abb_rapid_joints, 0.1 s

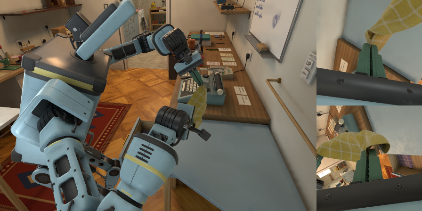R joints 70 66 -27 127 90 -60 84, 488 -219 1038, 47 66 -58, -33 -47 -82, 2. L joints 131 10 -80 87 75 -83 -27, 577 -52 1108, 51 -22 -83, -81 20 -55, 2. Torso joints 395. Base. Camera 312 -733 1459, 10 83 -55, 99 -14 -4
T_ROB_R: MoveAbsJ [69.6,66.2,-26.9,126.7,90.4,-59.7,84.4], vmax, fine, tool0;
T_ROB_R: g_MoveTo 2.3;
T_ROB_L: MoveAbsJ [131.1,10.1,-80.2,87.3,74.9,-83.2,-27.1], vmax, fine, tool0;
T_ROB_L: g_MoveTo 1.7;
Set_torso [395.0];
Set_base [0.0,0.0,0.0];

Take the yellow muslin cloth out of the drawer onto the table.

T_ROB_R: MoveAbsJ [67.6,67.0,-26.6,127.1,90.6,-58.1,82.8], vmax, fine, tool0;
T_ROB_R: g_MoveTo 2.5;
T_ROB_L: MoveAbsJ [132.9,7.7,-80.4,84.3,76.4,-85.4,-31.1], vmax, fine, tool0;
T_ROB_L: g_MoveTo 0.0;
Set_torso [393.7];
